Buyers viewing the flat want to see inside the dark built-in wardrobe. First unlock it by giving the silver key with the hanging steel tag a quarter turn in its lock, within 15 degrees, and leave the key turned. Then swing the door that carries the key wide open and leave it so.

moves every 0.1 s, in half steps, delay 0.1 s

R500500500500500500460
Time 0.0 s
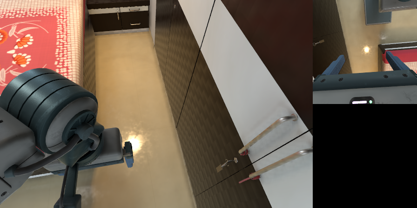C557 R476599275500600499402500481110e429532201

R504504502499498498460
R511512502497496495460
R523526506492490488469
R536542510488484482500
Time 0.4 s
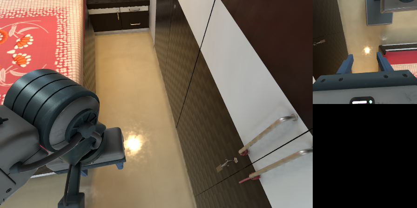C557 R478601275504600497402503478040e430532202

R547554512484480477500
R555560514482480473500
R559562513481478472500
R561562515481476472500
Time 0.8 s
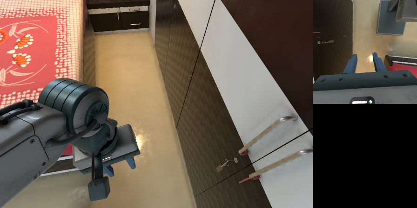C557 R489613278522597487408516463040e434533211

R559562516481476472500
R559562516481476472500
R560560517481476472500
R562560516481476472500
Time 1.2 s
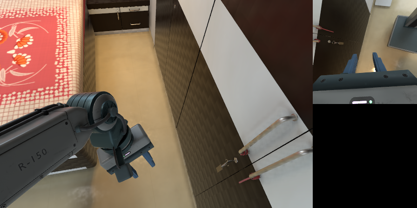C557 R501626281543588479420526445040e439535223

R562558516483476471500
R562558516483476471500
R562556516481478472500
R560556517481478472500
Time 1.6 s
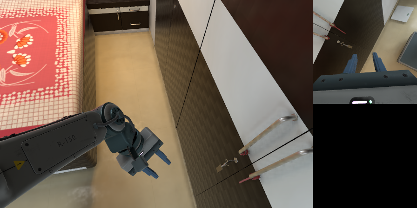C557 R513638285563575477437532429040e444540236

R561556519481476472500
R563554518483476471500
R563554518483476471500
R563552518481476472500
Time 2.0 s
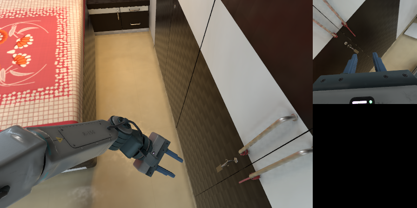C557 R526649288579558480456532416040e447549252

R563552518481476472500
R566550518483476471500e523568574
R565550521483476471500
R567548520483476471500
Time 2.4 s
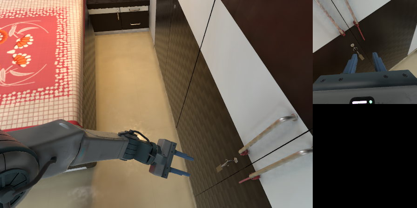C557 R539660292591539488477526406040e451562267

R564548520480476470500
R566546518480476470500
R567544520483476471500
R568542519483476471500
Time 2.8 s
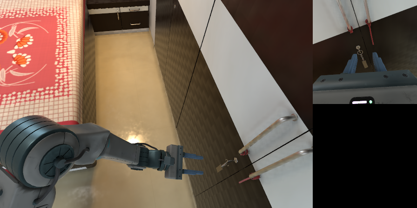C557 R552670296598520500497515401040e457580279

R566540518483478471500
R562536516484480472500
R551526514488482479500
R534516508491488487500
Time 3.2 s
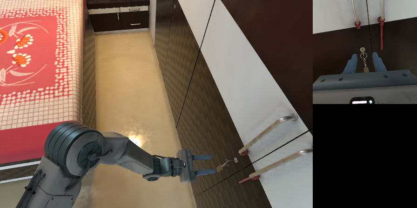C557 R564678300599503514513503401040e463599285

R518506502494494492500
R507502503
hold
hold
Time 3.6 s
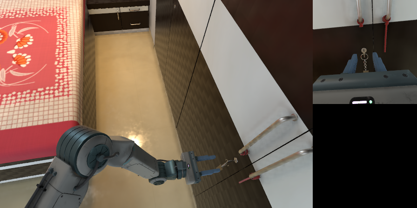C557 R566679300599500516516500401040e465603286

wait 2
R506502501
R511504502
R523510506500498500500
R536514510
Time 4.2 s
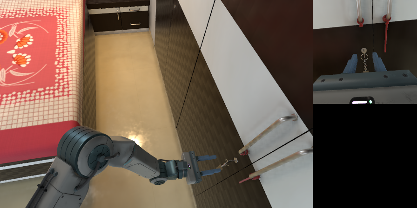C557 R568680301599500516516500401040e466604285

R548516511500498500500e537526490
R557516512500498500500
R554512512
R544510511500498500500
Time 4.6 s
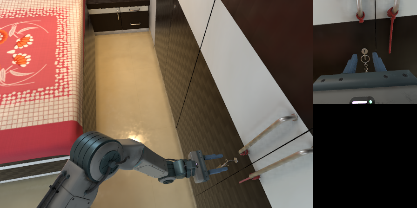C557 R578683303598500517517500402040e473610283

R530504509
R519500504500498500500
R511498502
hold
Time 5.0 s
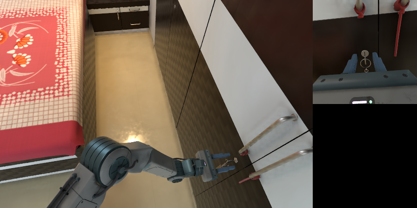C557 R584684304598500518518500402040e476612282

hold
hold
R497500499500500500460
hold
hold
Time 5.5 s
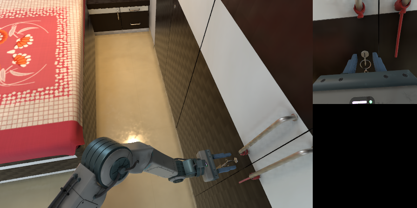C557 R584684304598500519519500402020e476612282

hold
R497500499
R490500500500502500500
R483500500500504500500
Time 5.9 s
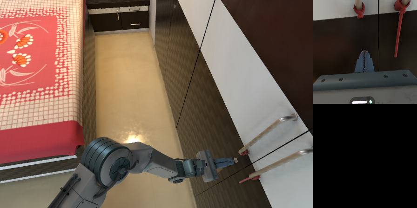C557 R584684304598500519519500402003e476612283

R479500497500506500500
R482500498
R487500499
hold
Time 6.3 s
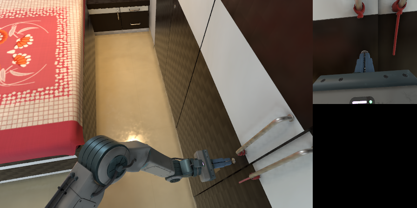C557 R581684304599500517517500401003e474611283

hold
R497500499479502497500
R497500499454502493500
R496500501423502487500
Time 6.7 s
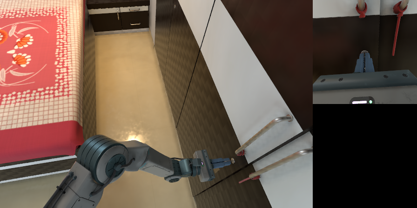C557 R581684304599500517517486402003e472612284

R496500501401502485500
R496500501388502481500
R496500501386502481500e457534522
R496500501387502480500
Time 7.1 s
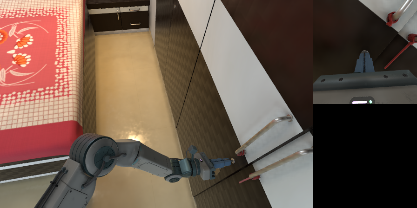C557 R581684304599500517511423437003e464618289

R496500501391502482500
R496500501409502484500
R494500502433502487500
R494500502461500492500
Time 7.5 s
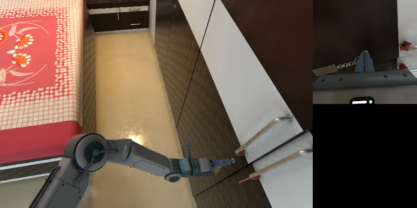C557 R581684304599500516501400494003e457625292

hold
hold
hold
R496500501500500500526
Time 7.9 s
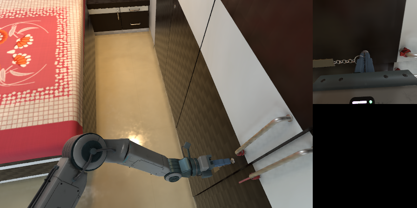C557 R581684304599500516500400500003e457626292

R491500501
R478500496
R460504491500500500500
R444500489511500502500
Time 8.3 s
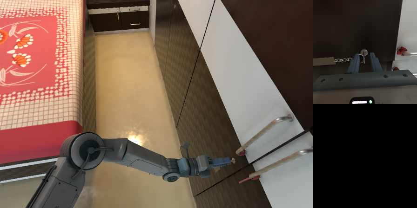C557 R577683303599499516499400500028e454625293

R437492489523500506500
R450474490534500508500
R467462494539500508500e488438496
R485452496541500506500e503434491
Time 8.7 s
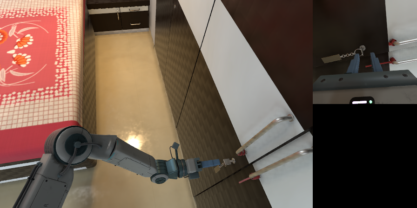C557 R567679302599501516504402479029e448615294

R494448499541500506500
R502444499541500506500
R503444501541498506500
R502446499539498508500
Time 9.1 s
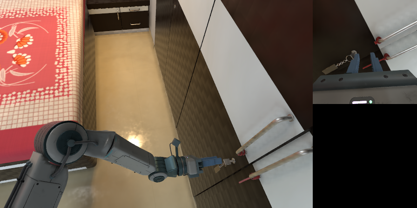C557 R566668301599500517509413452029e449602291

R502446499539500508500
R503444501541500506500
R503444501541500506500
R503444501539500508500
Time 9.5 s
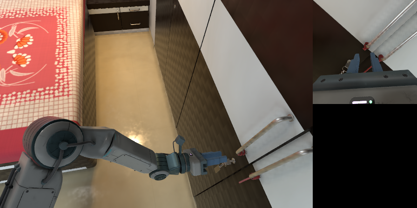C557 R567657302598500517513430430029e451590286

R502444499539500508500
R503444501541498506500
R503446501541498506500
R503446501541500506500
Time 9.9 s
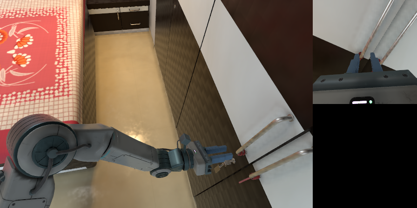C557 R567646302598500518516454413029e452579280

R503446501539500508500
R506446501539500508500
R513448501541498506500
R525456505541498506500
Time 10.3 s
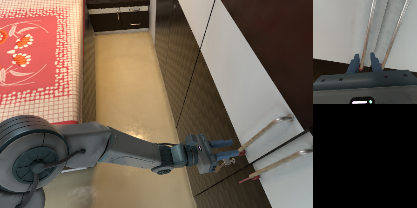C557 R568635302598500518518481404029e454570273

R537466509536500507500
R546482510525500505500
R550490510513500501500
R547498509
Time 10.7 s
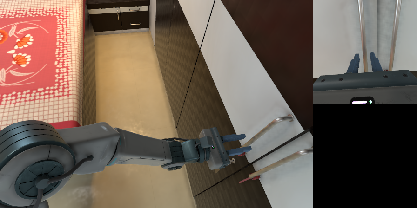C557 R577630304598500519519500402029e460569270

R539500508
R521500505
hold
hold
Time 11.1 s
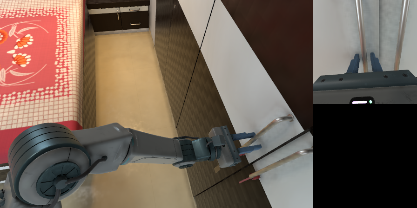C557 R582630305598500518518500402029e463572271

hold
R500500500500500500472
hold
hold
hold
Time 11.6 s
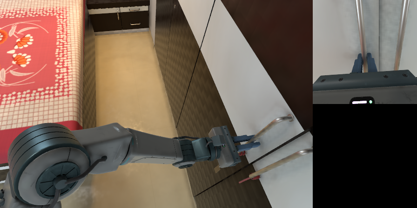C557 R582630305598500519519500402012e463572271

R497500499
R490500500
R480500499
R459500496
R437500497
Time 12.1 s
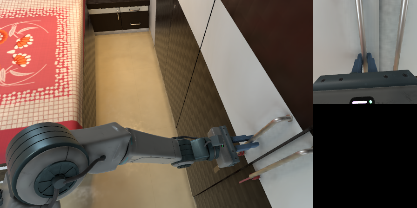C557 R579630304598500518518500402012e461570270

R416500497
R401500500
R390500505
R383502509
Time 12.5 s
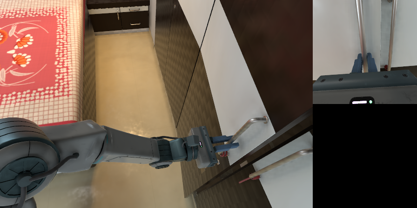C557 R560630304598500518518500402013e449564269

R382502515
R384502521
R385502527501498502500
R386502531501496502500
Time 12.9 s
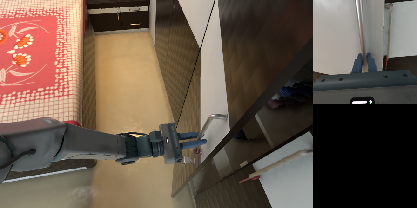C557 R537630307598500518518500402013e436559267

R385502537501494502500
R387502543500492500500
R388502549500492500500
R392502554500490500500
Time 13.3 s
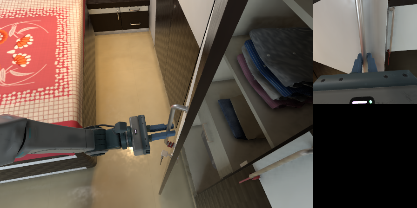C557 R514630315598500521521500402013e425557265

R393502560500490500500
R394502564500490500500
R396502571500488500500
R399502576501488502500
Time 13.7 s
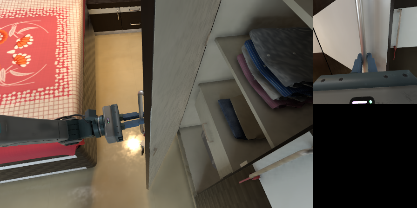C557 R492630326597500526526500403012e416558265

R404502579501488502500
R409502583500488500500
R412502588500486500500
R415502592500486500500e477530520
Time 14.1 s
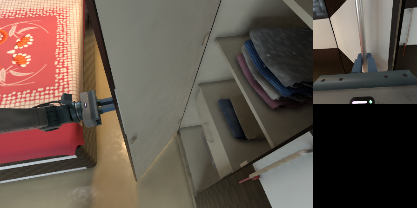C557 R473630342595500532532500405012e408562268

R420502595500486500500
R422502596500486500500
R430502596500486500500
R436500591500486500500
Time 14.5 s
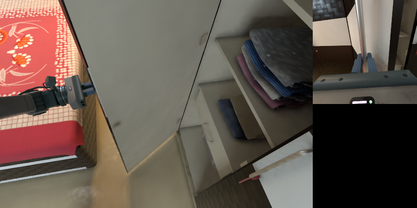C557 R458630361592500540540500408012e404570273

R449500578500488500500
R462500562500490500500
R475500541
R485500525500496500500
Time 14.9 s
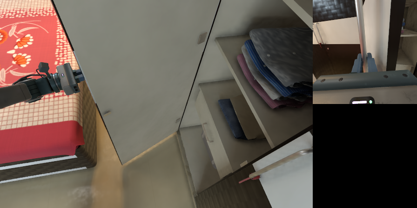C557 R449630374589500545545500411012e402577277

R493500512
hold
hold
R500500500500498500514
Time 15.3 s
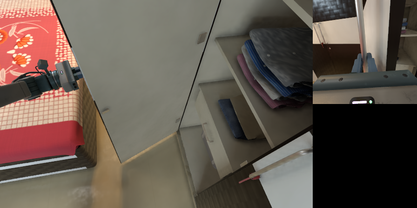C557 R448630375589500546546500411012e402578278

hold
hold
hold
hold
R494500494
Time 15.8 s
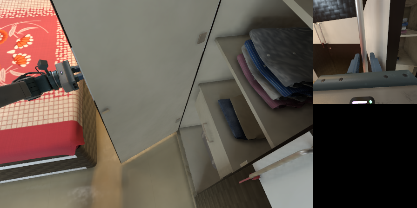C557 R448630375589500546546500411026e402577277

R483500490
R467500479
R451500470
R437500460500496500500
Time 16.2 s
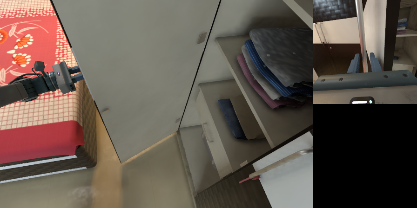C557 R444630373589500546546500411026e399576275

R431500452500494500500
R442500440500490500500e481462462
R465500430500490500500e493452457
R503500423500488500500
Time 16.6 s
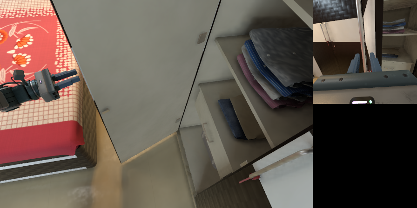C557 R431630362586500551551500414026e394568268

R532500425500488500500
R551500429500490500500
R560500438500490500500
R569500463500490500500
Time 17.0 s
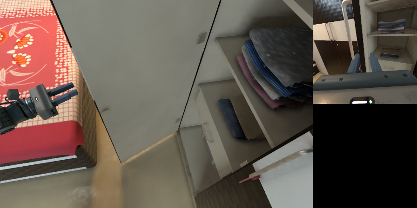C557 R437630347581500558558500419026e398558260

R577500496500490500500
R572500531500490500500
R554500551500488500500
R521500553500490500500
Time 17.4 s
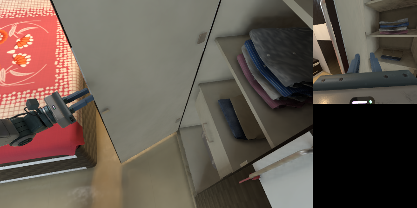C557 R452630348576500565565500424026e404557261

R493500551500492500500
R475500548500492500500
R469498550500492500500
R464500561500490500500
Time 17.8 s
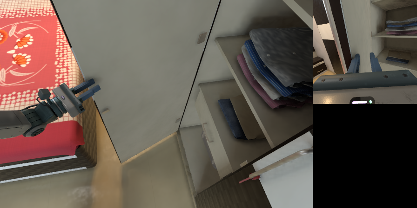C557 R451630357573500569569500427026e404560264

R462500569500490500500
R463500571500488500500
R466498571500488500500
R466498571500488500500
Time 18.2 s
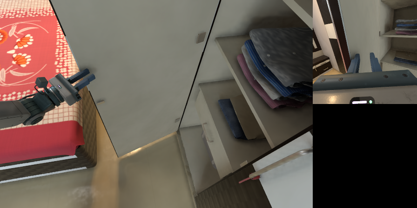C557 R443630371568500574574500432026e402566269

R467500573500488500500
R472500570500490500500
R476500564500490500500
R480500557500490500500
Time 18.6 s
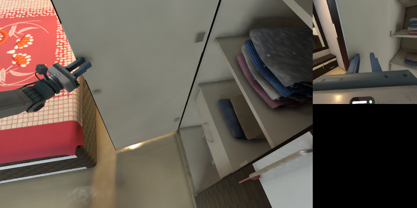C557 R437630386562500578578500438026e402572274

R485500549500492500500
R489500537500494500500
R491500526
R496498515
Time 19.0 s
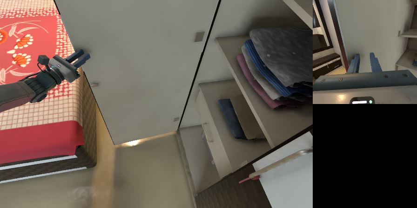C557 R434630395558500581581499442026e402577277

R498500508501498502500
R499500506
hold
hold
